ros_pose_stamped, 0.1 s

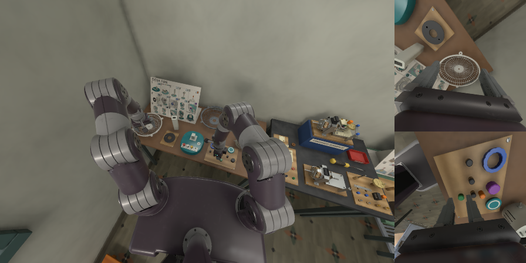R 375 -96 71, -4 -14 -99, 97 -24 0, 30. L 462 400 198, 18 9 -98, -47 88 0, 94. Base. Camera 13 9 899, 54 7 -84, 12 -99 0
right_pose: {position: {x: 0.3753, y: -0.0965, z: 0.0706}, orientation: {x: 0.786, y: 0.613, z: -0.059, w: 0.045}}
right_gripper: {position: 0.0298}
left_pose: {position: {x: 0.4619, y: 0.4002, z: 0.1984}, orientation: {x: -0.241, y: 0.965, z: 0.022, w: 0.098}}
left_gripper: {position: 0.0940}
base: {forward: 0.0000, left: 0.0000, turn_left: 0.000}

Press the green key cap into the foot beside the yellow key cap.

right_pose: {position: {x: 0.3710, y: -0.1103, z: 0.0529}, orientation: {x: 0.779, y: 0.621, z: -0.065, w: 0.053}}
left_pose: {position: {x: 0.4618, y: 0.4007, z: 0.1982}, orientation: {x: -0.241, y: 0.965, z: 0.022, w: 0.097}}
